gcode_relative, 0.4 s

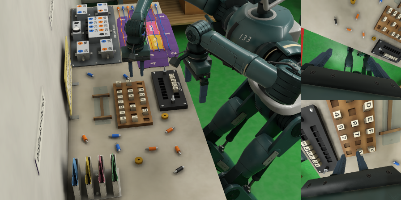R 457 -179 80, 0 -1 -100, 98 -18 0, 32. L 360 188 239, 0 0 -100, 0 -100 0, 110. Base. Camera 830 1209 1083, -23 -75 -62, -95 31 -2

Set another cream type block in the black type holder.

T1 G91 G1 X24.8 Y-16.1 Z-37.6 A0.2 B-0.2 C0.5 S31.7
